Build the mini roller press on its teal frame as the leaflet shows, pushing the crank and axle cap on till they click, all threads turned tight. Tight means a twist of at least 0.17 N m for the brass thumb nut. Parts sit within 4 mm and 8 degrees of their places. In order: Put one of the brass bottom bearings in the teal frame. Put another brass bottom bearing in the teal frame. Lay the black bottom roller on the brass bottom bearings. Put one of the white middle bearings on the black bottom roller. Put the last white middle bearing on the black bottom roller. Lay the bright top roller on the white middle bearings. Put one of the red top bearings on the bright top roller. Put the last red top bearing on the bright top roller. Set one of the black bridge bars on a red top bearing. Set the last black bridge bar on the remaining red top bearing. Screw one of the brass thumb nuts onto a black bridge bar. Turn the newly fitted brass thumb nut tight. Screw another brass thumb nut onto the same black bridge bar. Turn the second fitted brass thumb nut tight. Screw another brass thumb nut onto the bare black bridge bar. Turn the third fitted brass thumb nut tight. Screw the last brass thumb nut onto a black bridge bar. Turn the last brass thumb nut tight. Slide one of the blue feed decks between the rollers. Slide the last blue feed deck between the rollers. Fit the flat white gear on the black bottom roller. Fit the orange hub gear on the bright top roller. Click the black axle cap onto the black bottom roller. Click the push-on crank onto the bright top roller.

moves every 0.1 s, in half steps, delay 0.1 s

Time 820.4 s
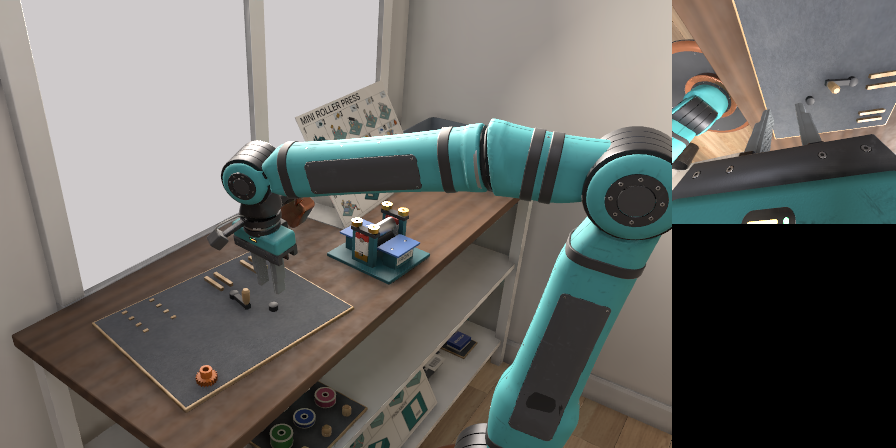C529 R469660474509599511424500565032

R412540385520500482500
R418544394516500484500
R428548409512500488500
R448548430507500492500
R465544454
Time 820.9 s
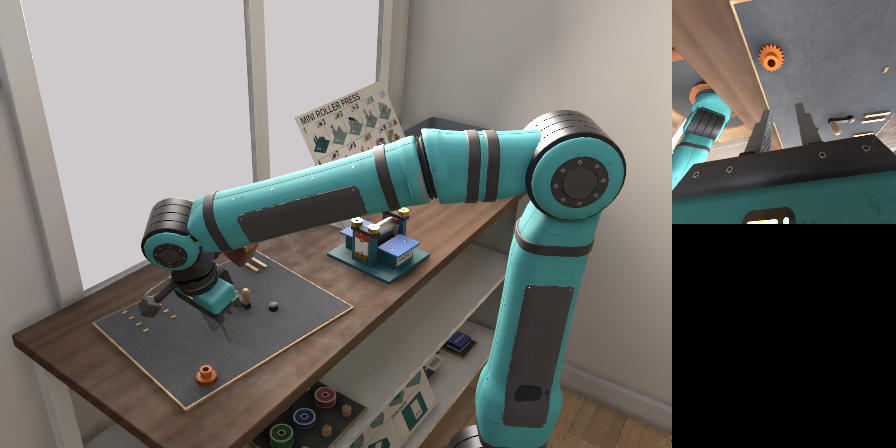C529 R452668451521595525424499565032

R482530475
hold
hold
hold
hold
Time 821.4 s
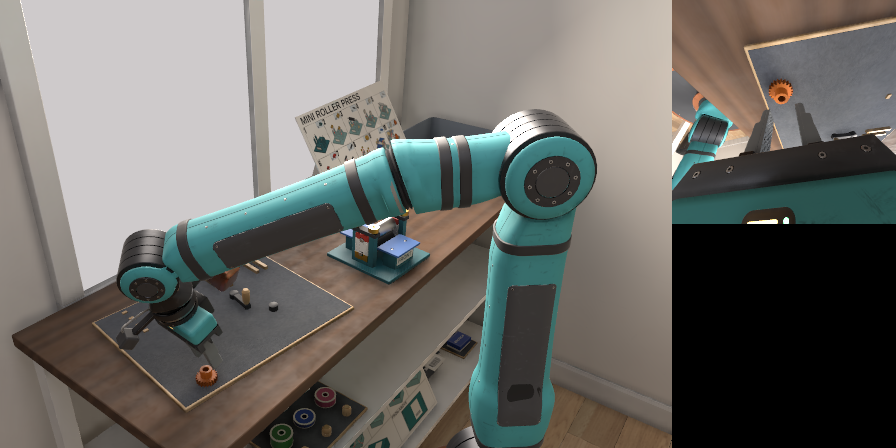C529 R447675444522594526424500565032

hold
hold
R502500504
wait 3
R502498501505500496500
R500500500512500491500
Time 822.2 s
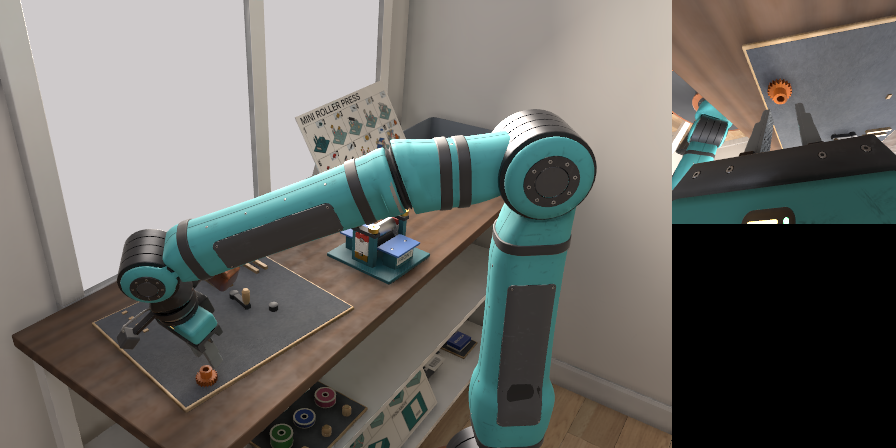C529 R447675445522594526424500565032

R500502500520500482500
R501504498528500477500
R501504498531500474500
R503506499532500473500
R503506499533500471500
